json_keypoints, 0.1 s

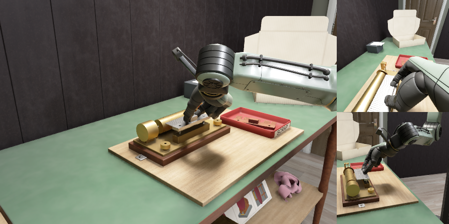R 491 339 105, 56 19 -80, 32 -95 0, 14, tips 20 33 148, 20 78 150, 9 54 76, -13 52 67. Camera -153 732 386, 85 -41 -34, -44 -90 0
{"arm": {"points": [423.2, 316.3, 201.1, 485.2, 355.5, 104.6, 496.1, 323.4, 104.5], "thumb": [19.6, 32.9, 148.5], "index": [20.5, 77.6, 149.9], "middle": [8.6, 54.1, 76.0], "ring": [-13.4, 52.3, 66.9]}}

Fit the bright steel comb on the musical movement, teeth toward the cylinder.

{"arm": {"points": [422.6, 315.5, 198.9, 487.0, 348.2, 102.5, 493.4, 329.3, 102.5], "thumb": [22.7, 53.0, 143.2], "index": [23.5, 57.6, 143.3], "middle": [8.6, 53.3, 76.5], "ring": [-13.4, 52.3, 66.8]}}
